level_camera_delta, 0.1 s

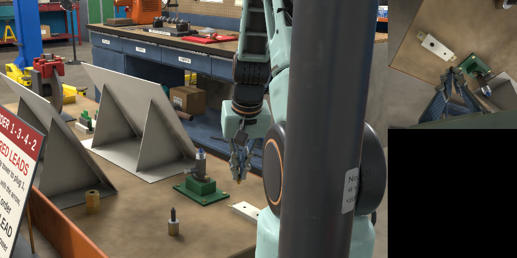R 103 435 1000, -2 93 36, -100 0 -6, 5. Base. Camera 535, 0 32 95, 100 0 0

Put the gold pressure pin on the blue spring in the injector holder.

R473464527500494499495 B500500500
